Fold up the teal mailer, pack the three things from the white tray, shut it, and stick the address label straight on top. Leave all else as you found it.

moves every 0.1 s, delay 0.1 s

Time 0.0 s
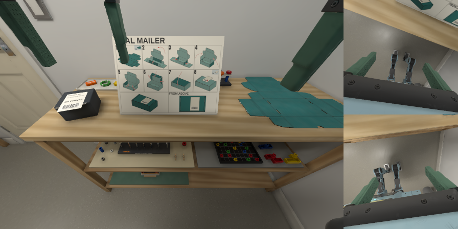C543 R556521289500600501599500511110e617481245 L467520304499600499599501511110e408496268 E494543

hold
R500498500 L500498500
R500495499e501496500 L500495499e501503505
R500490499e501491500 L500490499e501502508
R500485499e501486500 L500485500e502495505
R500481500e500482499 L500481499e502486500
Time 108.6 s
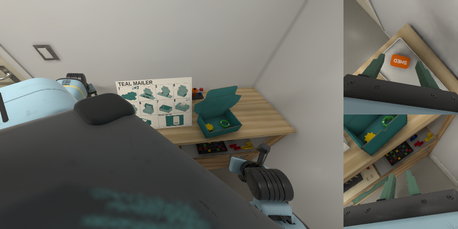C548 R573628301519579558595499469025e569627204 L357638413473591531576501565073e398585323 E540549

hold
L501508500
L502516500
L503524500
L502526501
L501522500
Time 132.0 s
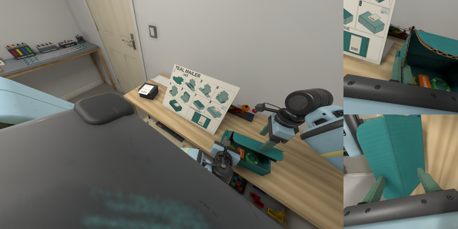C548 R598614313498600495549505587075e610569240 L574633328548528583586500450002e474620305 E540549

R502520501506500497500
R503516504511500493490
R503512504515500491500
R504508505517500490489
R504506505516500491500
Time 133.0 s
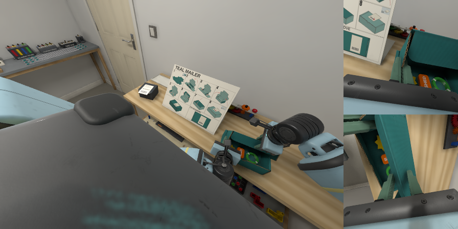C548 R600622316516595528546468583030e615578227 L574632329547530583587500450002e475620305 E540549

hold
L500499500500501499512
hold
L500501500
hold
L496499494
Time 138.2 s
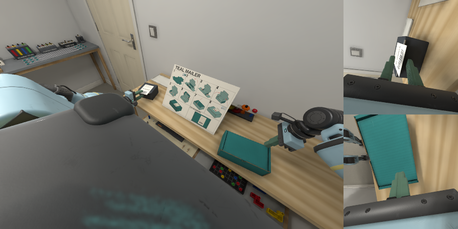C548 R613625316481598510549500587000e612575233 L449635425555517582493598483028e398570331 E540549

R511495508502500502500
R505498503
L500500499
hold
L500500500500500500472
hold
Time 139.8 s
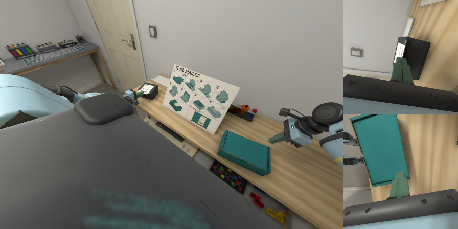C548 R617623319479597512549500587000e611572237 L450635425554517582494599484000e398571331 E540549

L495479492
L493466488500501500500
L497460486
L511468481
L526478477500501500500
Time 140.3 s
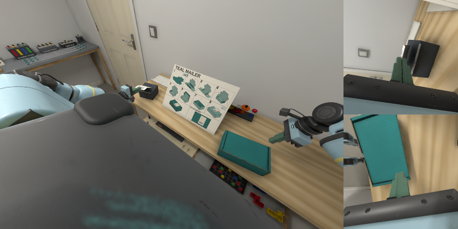C548 R617623319479597512549500587000e611572237 L448623421555517582493598484000e393558329 E540549

L534485474
L536487473
L536489473500501500500
L537488473
L536488474
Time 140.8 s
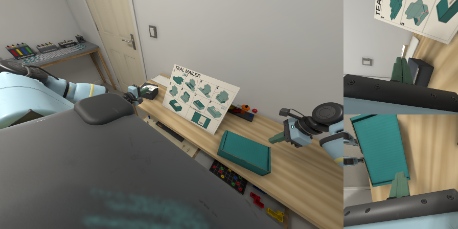C548 R617623319479597512549500587000e611572237 L465614407556517581493598484000e391551328 E540549

L536489474500501500500
L536489473500502500500
L537489473
L537491473
L537493472500501500500
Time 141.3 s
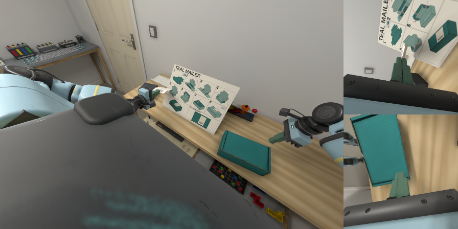C548 R617623319479597512549500587000e611572237 L484608392558517580493598484000e392554330 E540549

L537496472e513524508
L537499471500501500500
L537500471
L537500470500502500500
L537500471
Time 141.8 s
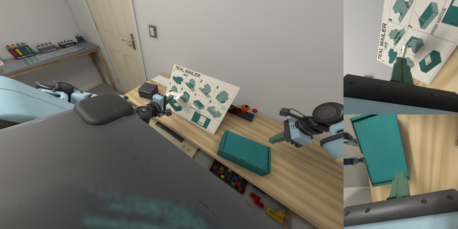C548 R617622319479597512549500587000e611572237 L504605376559517579493598484000e400569333 E540549

L537501470
L536501471500501500500e533534503
L537500471e536532502
L537500471500501500500e538532500
L537501470500501500500e540531497
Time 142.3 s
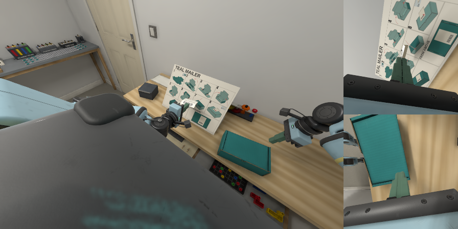C548 R617623319479597512549500587000e611572237 L525605359560517578492598484000e416587335 E540549

L536501470500501500500e541529495
L537499471e543526493
L537501470500501500500e544525491
L537500471e543521490
L537503471500502500500
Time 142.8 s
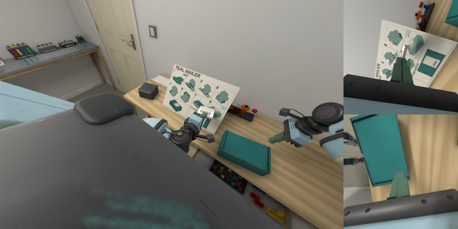C548 R617623319479597512549500587000e611572237 L543606345561517577492599485000e439603332 E540549

L536505472
L536508472
L537510472500501500500
L537511474e538508483
L537511474500501500500
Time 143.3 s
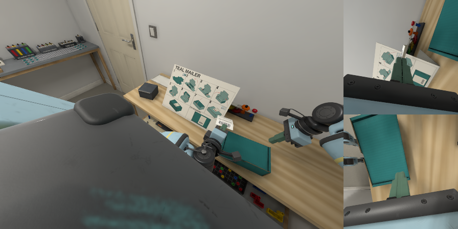C548 R617623319479597512549500587000e611572237 L563609330563517576492599485000e461612323 E540549

L536511474500501500500
L536511473500502500500
L537511473
L537511473e535498477
L537512473500501500500
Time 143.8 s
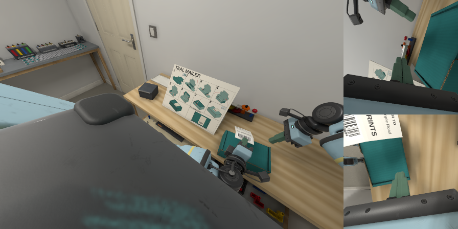C548 R617623319479597512549500587000e611572237 L583615316564517575492599485000e481614311 E540549

L534513476
L521517484
L508519493500501500500
L501513499
L500505500
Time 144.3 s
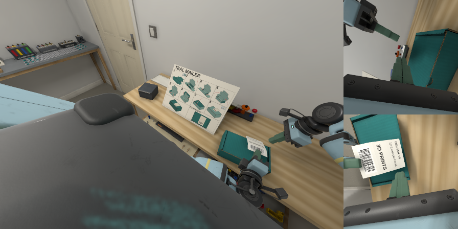C548 R617623319479597512549500587000e611572237 L597624306565516574492599485000e493614300 E540549

hold
L500500500
hold
hold
L500499501
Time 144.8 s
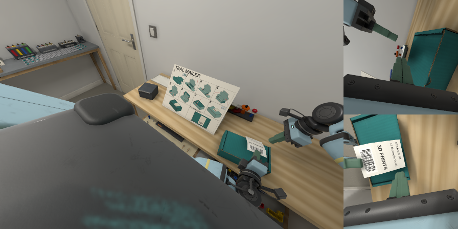C548 R617623319479597512549500587000e611572237 L597625306565516574492599485000e493614300 E540549

hold
hold
L500499500
hold
hold
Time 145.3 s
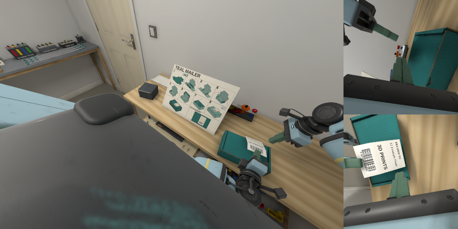C548 R617623319479597512549500587000e611572237 L597624306565516574492599485000e493614300 E540549

L498505499
R499501501 L496509498500501500500
R494504504499500498500 L497511498
R488507507498500497500 L499510499
R482511510497500496500 L499510499
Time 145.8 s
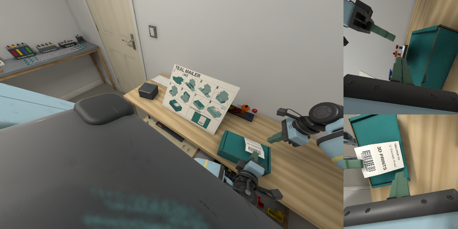C548 R616624320481597511549500587000e610572238 L596628306566516574492599486000e491615300 E540549

R479515511497500495500e488501513 L499510499
R480520511498500495500 L499509499
R486522509499500496500 L499508499
R492522504 L500507499
R496517502 L500505499
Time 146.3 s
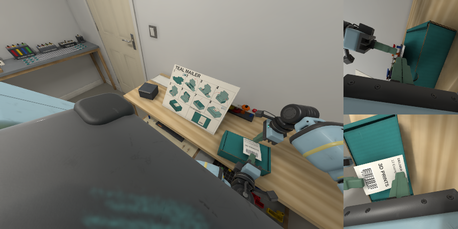C548 R607632325488599507549500587000e604574244 L595632306566516574492599485000e491616298 E540549

R498512501
R499509501 L500501499500500500510
L500500500500500500509
hold
hold
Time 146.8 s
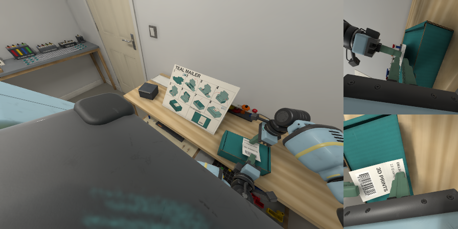C548 R606638326488599507549499587000e602577245 L595634305566516574492599485008e491616298 E540549

R500502500
L500500500
hold
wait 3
L501500500
hold
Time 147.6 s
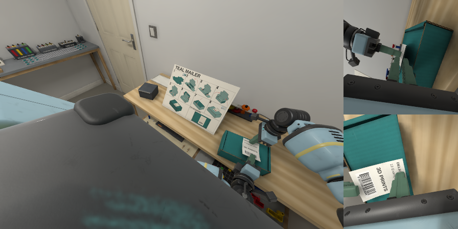C548 R606638326488599507549499587000e602577245 L595634305566516574492599485008e491616298 E540549

hold
hold
L496500494499500501500
L493500487497500502500e498503498
L491502483491500505500e497504497
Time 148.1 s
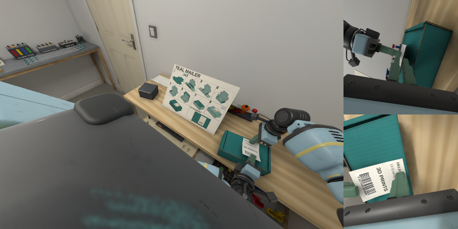C548 R606638326488599507549499587000e602577245 L595634304566517574491598485008e491616297 E540549

L490504483485500508500e496504495
L491509484483500510500
L493515488485500509492
L498521496490500505500
L502524503496500502500
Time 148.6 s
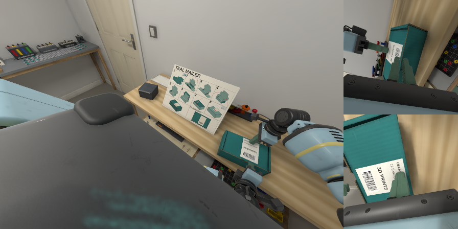C548 R606638326488599507549499587000e602577245 L590637296562542566478590462004e489618294 E540549

L504518507
R500502499 L504508508
R498503495 L503502506
R495503489
R491503483
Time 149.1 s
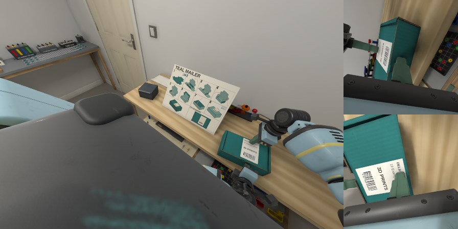C548 R606638325488599508549499587000e602577244 L591645298561546565477588459000e488618294 E540549

R488503478
R488503477498500501500
R488503478
R488503479
R488503479
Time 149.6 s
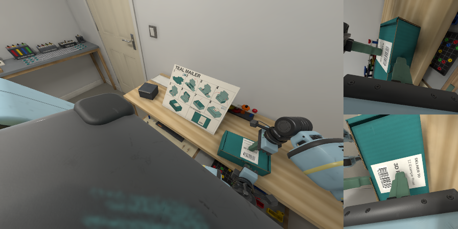C548 R600638315488599508549499587000e609582234 L591645298561546565477588459000e488619294 E540549

R488503479e510504482
R488503479
R490503482
R493503487
R496503493
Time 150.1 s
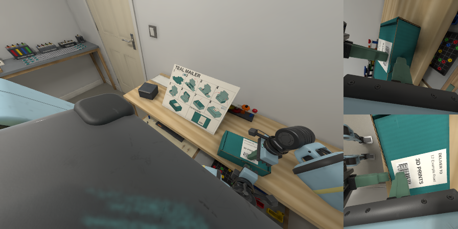C548 R594639305488599508549499587000e613584224 L591644298561546565477588459000e488619294 E540549

hold
hold
hold
R500490499499503501500 L492492500496496501500
R502476498500506503540 L484482501492492503540
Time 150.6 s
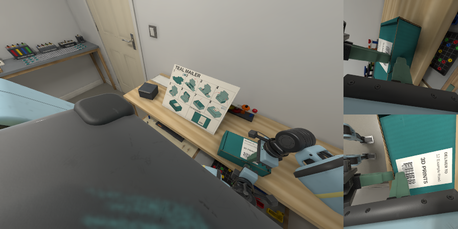C548 R593639303488599507549500587000e614584223 L591644298560546565477588459000e488619294 E540549

R511463493501509504540 L481471506488489504540
R519461484500510505540 L482464513485487505540e507494502
R524461479500511505540 L484460518484486505540e513491503
R524463479500510505538 L486461519485486505539e517489502
R520471482500509504500 L488469515488489505500
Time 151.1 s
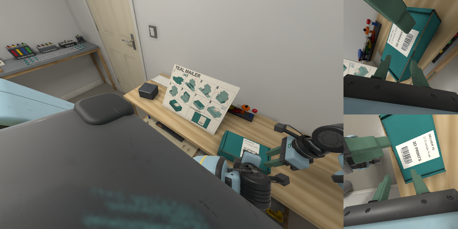C548 R602620296482598511564504577054e620578216 L582627304542566562482573434052e490617294 E540549

R515478487500506503500 L491476511491492503500
R507489493500503502500 L495488506495495502500
hold
hold
hold
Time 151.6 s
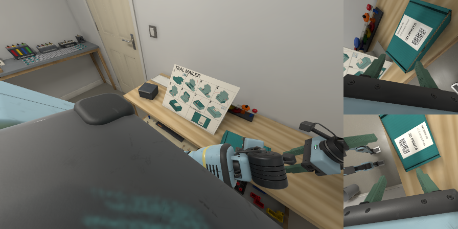C548 R607612292479597512569506572070e623575209 L578618308533575558487565425070e496614294 E540549

hold
hold
hold
hold
hold
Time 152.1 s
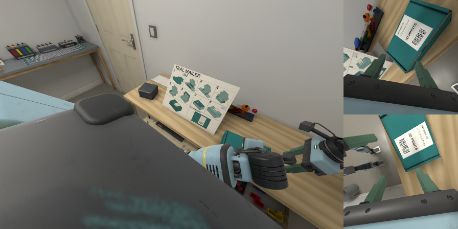C548 R607612292479597512569506572070e623575209 L578618308533574558487565425070e496614294 E540549

hold
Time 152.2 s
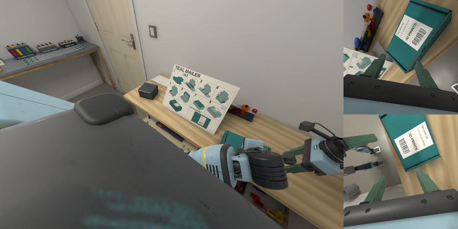C548 R607612292479597512569506572070e623575209 L578618308533574558487565425070e496614294 E540549

hold
hold
hold
R501500500
hold
R500500500
done
